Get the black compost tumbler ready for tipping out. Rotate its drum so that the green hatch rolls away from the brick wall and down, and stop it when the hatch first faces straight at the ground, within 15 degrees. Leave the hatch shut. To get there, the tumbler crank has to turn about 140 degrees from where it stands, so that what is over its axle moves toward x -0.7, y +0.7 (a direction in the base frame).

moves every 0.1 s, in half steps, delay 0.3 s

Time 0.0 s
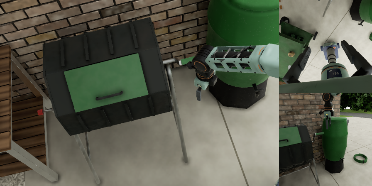C560 R524814422500600500556500583080e590706374

hold
R499496512499496504500
R499490531498490508500
R499482561497480514500
R498476590496474520500
R498470610495468523500
R497466622494466525500
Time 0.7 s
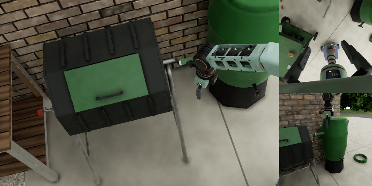C560 R523813426497600499552502585080e591707376

R499464625494464525500
R499464625494464527500
R497464624494466527500
R499462625494466527500
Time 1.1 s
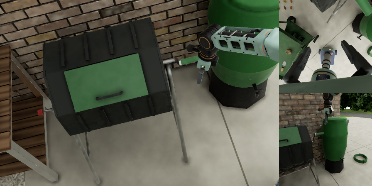C560 R523808444484599494535511593080e595710388

R499462623494466525500
R499464623496464528500
R499464616496464528500
R498466608494464527500
